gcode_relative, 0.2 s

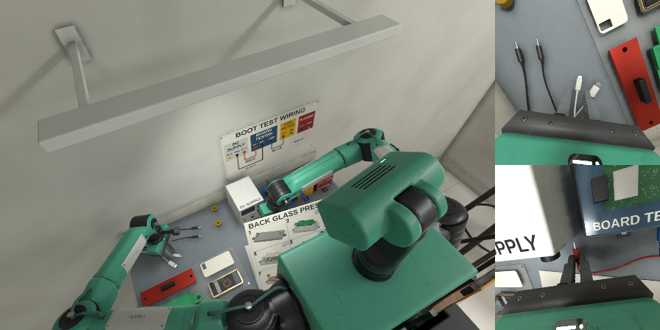R 471 7 47, 10 17 -98, 1 -98 -17, 9. L 528 410 38, -12 -17 -98, -81 58 0, 23. Base. Camera -43 288 1108, 59 -24 -77, -43 -90 -5

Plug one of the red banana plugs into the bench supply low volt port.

T1 G91 G1 X-0.2 Y7.2 Z-0.1 A0.0 B0.0 C0.0 S0.3
